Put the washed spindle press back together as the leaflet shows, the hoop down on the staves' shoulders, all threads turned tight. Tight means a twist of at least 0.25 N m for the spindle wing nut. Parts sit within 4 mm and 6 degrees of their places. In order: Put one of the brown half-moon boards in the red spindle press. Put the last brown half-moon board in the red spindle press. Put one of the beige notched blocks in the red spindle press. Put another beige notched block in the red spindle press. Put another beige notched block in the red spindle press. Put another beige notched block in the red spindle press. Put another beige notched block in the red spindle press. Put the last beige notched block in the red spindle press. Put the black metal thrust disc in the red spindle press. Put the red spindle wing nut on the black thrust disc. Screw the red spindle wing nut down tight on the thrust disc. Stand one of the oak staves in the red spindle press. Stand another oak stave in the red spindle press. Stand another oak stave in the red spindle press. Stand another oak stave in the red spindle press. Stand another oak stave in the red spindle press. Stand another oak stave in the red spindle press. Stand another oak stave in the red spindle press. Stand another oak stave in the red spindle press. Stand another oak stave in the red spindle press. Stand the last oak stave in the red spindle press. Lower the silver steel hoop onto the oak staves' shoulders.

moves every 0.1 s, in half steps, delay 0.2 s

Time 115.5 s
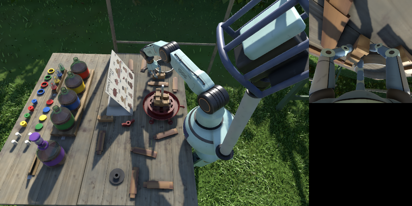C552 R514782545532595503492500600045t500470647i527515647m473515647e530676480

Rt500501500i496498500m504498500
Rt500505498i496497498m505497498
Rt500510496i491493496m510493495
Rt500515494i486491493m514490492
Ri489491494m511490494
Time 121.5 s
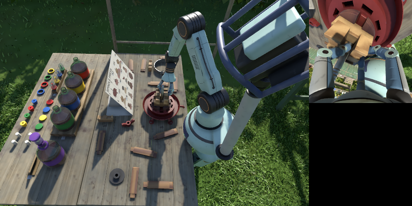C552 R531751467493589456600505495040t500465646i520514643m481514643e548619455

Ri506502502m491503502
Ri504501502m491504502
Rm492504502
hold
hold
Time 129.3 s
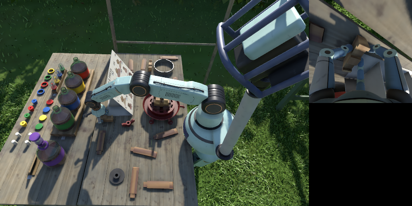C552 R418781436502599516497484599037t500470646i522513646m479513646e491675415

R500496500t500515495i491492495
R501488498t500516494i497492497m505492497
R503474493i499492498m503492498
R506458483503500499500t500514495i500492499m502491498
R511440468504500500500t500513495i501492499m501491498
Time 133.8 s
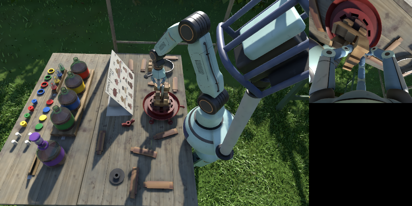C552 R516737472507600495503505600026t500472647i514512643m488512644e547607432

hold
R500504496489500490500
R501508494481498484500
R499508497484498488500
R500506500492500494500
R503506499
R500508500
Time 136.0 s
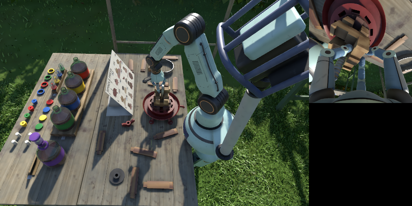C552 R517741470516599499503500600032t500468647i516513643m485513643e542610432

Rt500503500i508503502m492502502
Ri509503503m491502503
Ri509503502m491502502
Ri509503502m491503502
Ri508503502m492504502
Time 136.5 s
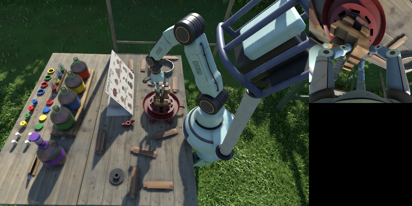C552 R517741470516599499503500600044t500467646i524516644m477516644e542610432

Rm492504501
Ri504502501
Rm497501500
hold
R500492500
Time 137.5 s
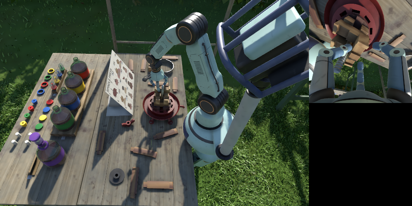C552 R517736470515599500503500600061t500468646i536521647m464520646e544608430

R496470531504514500500
R494494553508524502500
R490518575512534503500
R486536593515540505500
R487546600517544506500
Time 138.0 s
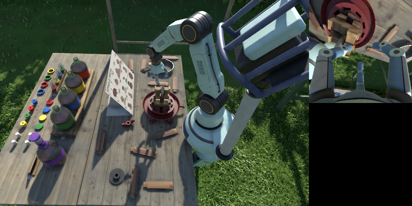C552 R516728479514599503517495598061t500468646i536521647m464520646e548606429

R487550605518548509500
R485550604517546511500
R485550604517546511500
R485552604517548511500
R485552604516546512500
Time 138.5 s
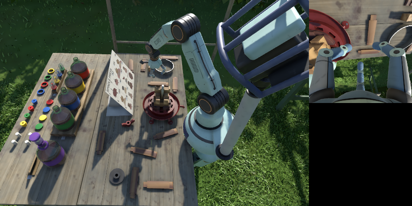C552 R512741507510599511557485581061t500468646i536521647m464520646e541617446

R485552604516546512500
R485550604515546514500
R485550604515546514500
R485552604515546516500
R487552605516546517500
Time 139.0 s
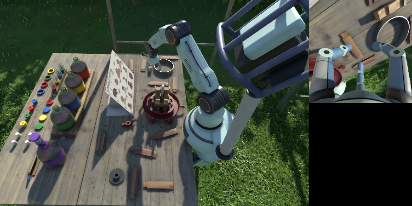C552 R508754536506598520588485546061t500468646i536521647m464520646e536635464

R486550602516544517500
R487546591512540517500
R488540579510534516500
R492528558510524512500
R493518537507516508500
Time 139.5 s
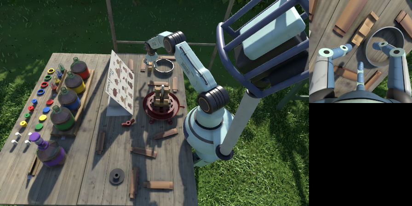C552 R504767562502596529600496506061t500468646i536521647m464520646e535658478

R497508516
hold
hold
hold
hold
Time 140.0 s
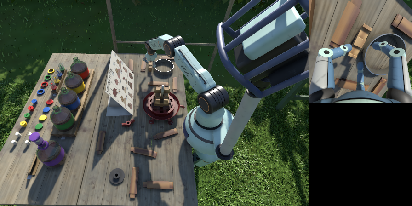C552 R503770569501595532600500496061t500468646i536521647m464520646e536668482

Rt500499500i496497500m504498500
hold
Ri496497500m504498500
Ri495498500m504498500
Rt500501500i498499500m501499500
Rt500506499i493496498m506496498
Rt500502500i497498499m503498500
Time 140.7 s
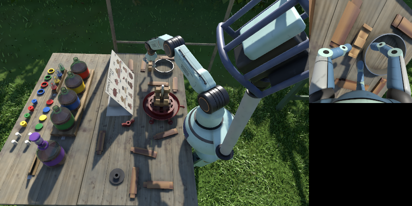C552 R503770569501595533600500496054t500467646i531518647m469518646e536667482

Rt500505499i492495498m508496498
R500504500t500497501i502501501m499501501
R498510499
R498520499t500496501
R498528499
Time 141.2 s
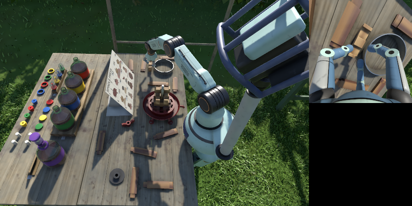C552 R503771569501595533600500496041t500471646i524514645m475515645e536668482

R498532499
R500536500
R500532500
R500524500
R500512500
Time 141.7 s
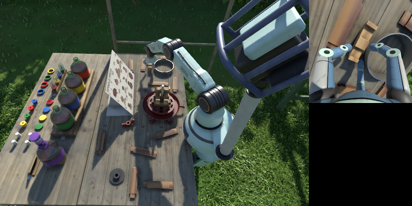C552 R503778569501595532600500496049t500467647i528516646m472516646e535673483

hold
hold
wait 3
Rt500505500i496498500m504498500
hold
Rt500505500i496498500m504498500
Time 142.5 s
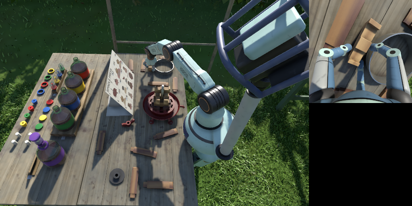C552 R503781569501595533600500496049t500467647i528516646m472516646e535676483

Rt500505500i496498500m504498500
Rt500501500i496498500m504497500
Rt500503499i497498499m503498499
Rt500508497i492494496m508494496
Rt500514494i487491493m513491493
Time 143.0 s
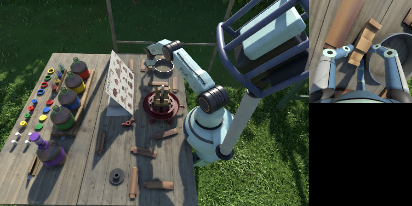C552 R503781569501595533600501496038t500472647i523514647m477514647e535676483

R500496500t500514494i488490494
R501488498t500516494m508491496
R500476491498490499500i495490497m504491498
R498462477499476497500t500514495i492492496m507492497
R497448461497456496500m507492496
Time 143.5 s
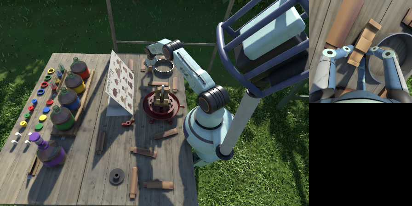C552 R503780569501595532600500497027t500474646i515512644m486512643e535675483

R496440440495436496500i494492496m506492496
R496436427495422493500t500512496i498493498m502493498
R495436418495414491500t500511496i500494499m500494499
R494438415495408491500t500510496i502494499m499495499
R493436414498406490500t500510497i502494500m498495500
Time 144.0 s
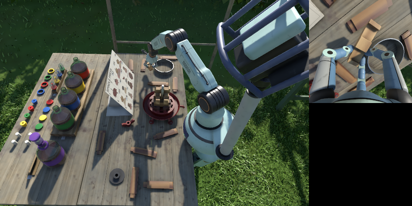C552 R502765554489596527587496549025t500473647i512512643m487512643e537653477

R491436413500406491500t500509497i503494500m497495500
R492438412501406489500i501496500m499496500
R494438412503406490500m499496500
R492436412503404493500t500509497
R491436413505404494500t500508497i501496499m498496500
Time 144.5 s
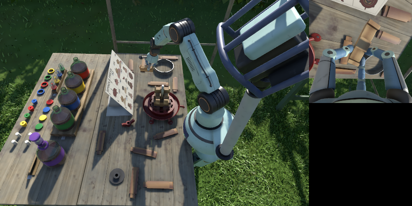C552 R500748530481597515517489598027t500473647i514512644m487512643e540632464

R491436413507404495500i502496500
R490440411506406496500m498497500
R491448409505408498500
R491456404504406497500i500496499
R489466399501404498500
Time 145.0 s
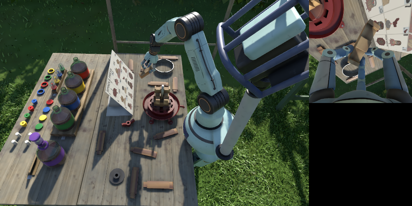C552 R497732506478597503435483574027t500473647i514513644m486513644e544616448

R489474395499402497500t500509497m500495499
R488480392497402496500i500495499
R491486391496404494500
R495490395497404492500i499495499
R505496407497404488500
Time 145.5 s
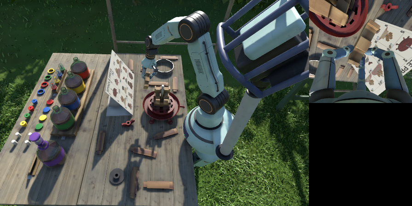C552 R495724477485598487401484494027t500473647i514513644m486513644e547608434

R520504423499408479500
R534512439502410472500
R550520453509410469500
R557528465513416469500
R556532472516424472500
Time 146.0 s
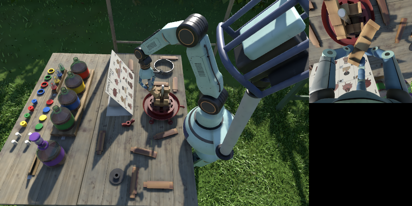C552 R501725455517598489441501419027t500473647i514513644m486513644e543607425

R548534479515438478500
R536534486513456486500
R522530495508476493500
R511522501504490497500
R505514503
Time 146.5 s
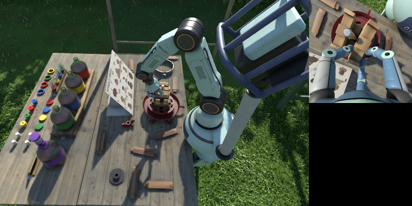C552 R514734450535592518498520402027t500473647i514513644m486513644e540607417

R502506501
hold
hold
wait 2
R500502504501500494500
R499506506500502487500
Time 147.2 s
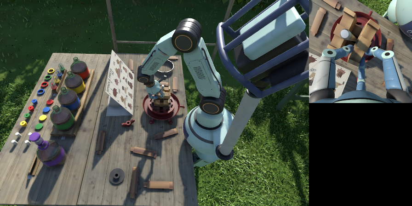C552 R516737451535592519500521402027t500473647i514513644m486513644e538608418

R498506504
R499504502500500496500
R502506501
R501510498
R500508496
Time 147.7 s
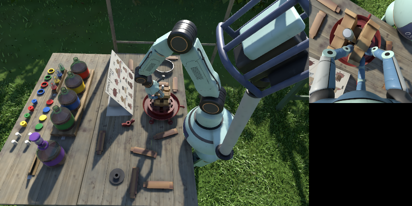C552 R516738452541589519501521402027t500473647i514513644m486513644e534611419

R499502493
R499502497494500499500
R501506503487500500500
R500508509479500501500
R501506512478500500500
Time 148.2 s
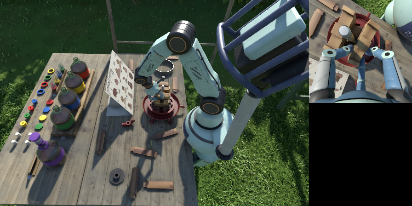C552 R516740451542589516501518402027t500473647i514513644m486512644e533612420

R500502509487500500500
R499500502496500500500
hold
R500500500
Rt500495500i504502499m496502499
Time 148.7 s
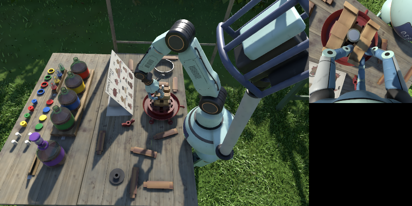C552 R516741452541591505501505400027t500473647i514513644m486512644e532613424

Rt500493500
Rt500493499
Rt500497500i504502499m497502499
Rt500502500i506502501m494502501
Ri509502503m491503503
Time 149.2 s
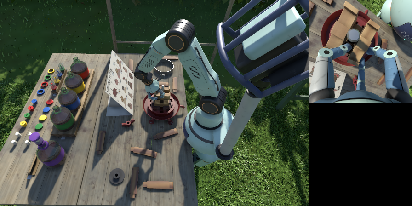C552 R516741452541591505501505400037t500466646i517515643m482514643e532613424

Rt500503500i509502503m491502503
Ri509503502m493502502
Ri508503501m495501501
Ri508503501m497501501
hold
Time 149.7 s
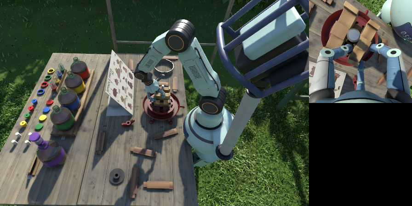C552 R516741452541591505501505400049t500469647i529518646m472517645e532613424

hold
hold
R500494500
R500484500
R500470500
R500458500
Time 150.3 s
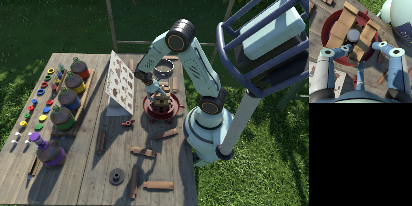C552 R516741452541591505501505400055t500470647i535520647m470518646e533613424

R499450497
R495450491499500502500
R486466478496498503500
R477486460496494503500
R465510439496492505500
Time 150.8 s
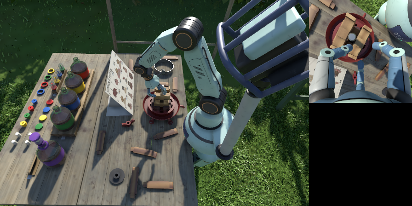C552 R515729451541591505501505400055t500470647i535520647m470518646e540607420

R458528422494492508500
R455538414496490509500
R454544411495490511500
R452544410493490510500
R452544410493490510500
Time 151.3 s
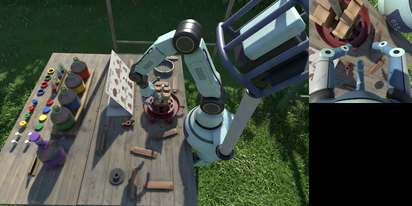C552 R506733434535593505509502400055t500470647i535520647m470518646e537608414

R451544408495488511500
R452544410495488511500
R454546411495490511500
R452546410495490511500
R452544410495490511500
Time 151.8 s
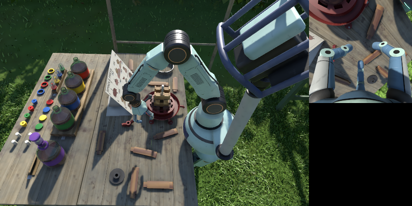C552 R492745409527596504519499402055t500470647i535520647m470518646e527614405

R452544410495490511500
R452544410495488511500
R452546410495488511500
R451546409495488511500
R452544410495488511500
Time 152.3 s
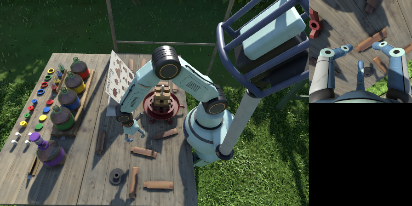C552 R479757384518598503530497405055t500470647i535520647m470518646e516624392

R452544410497490512500
R452546410497490512500
R452546410497488512500
R451544412497488512500
R458540422497490510500
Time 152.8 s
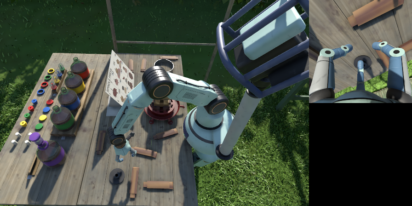C552 R467768361509600502539498408055t500470647i535520647m470518646e509637378

R465534434497492510500
R474524452497494507500
R484514470497496505500
R491506487
hold
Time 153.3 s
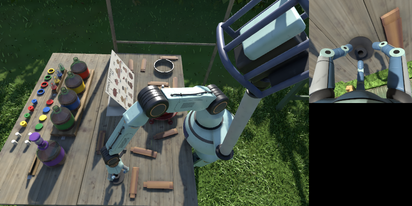C552 R455779339501600500548500412055t500470647i535520647m470518646e505651367

hold
R499500502500500500500
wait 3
R499504497t500497500i496498500m501499500
R499510497
R499518497t500497500i496498500
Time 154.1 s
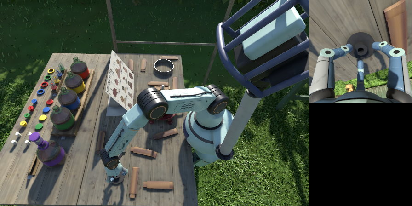C552 R454779338499600499549500413055t500470647i535520647m470518646e505652366

R499522497i496498500
R499520497
R500514500
hold
hold
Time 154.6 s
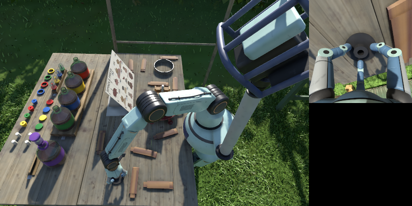C552 R454784337499600499549500413053t500466647i530517647m470517646e504656365

hold
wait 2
Rt500512500i490494500m509494500
hold
Rt500502500i497498500m504498501
Rt500505497i491495496m508496497
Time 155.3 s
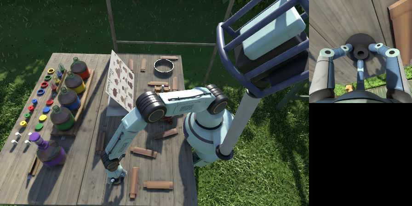C552 R454785337499600499549500413041t500472647i525514647m474515646e503656365

Rt500512494i483490491m515492492
Rt500519491i476486486m522487487
Rt500515493i480488489m518490490
Rt500515494
R500494500m518490490
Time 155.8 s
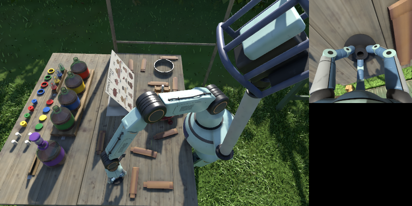C552 R454785337499600499549500413030t500477645i520512645m480511645e503656365

R500488500i480490490
R505474507500504500500
R512458517500510500500
R521438530501516498500t500516493i478489488m520488489
R532426544501526498500t500518491i476487486m523487487
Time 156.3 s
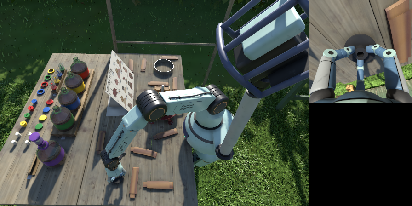C552 R455781338499600499547500412030t500477645i520511645m480512645e504654366

R540422555501532498500t500521489i473485483m526485484
R544422561502536496500t500522489i472485483m527485483
R546420565502538496500
R546420567502540496500
R546420567500540496500
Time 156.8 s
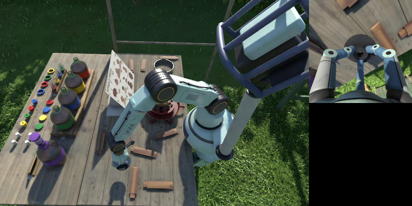C552 R464762352501600500521500402030t500478645i520511645m480511645e512634375

R546422565500538496500
R547422567500538496500
R546424569500536496500
R547430574502532496500
R544438579501526498500
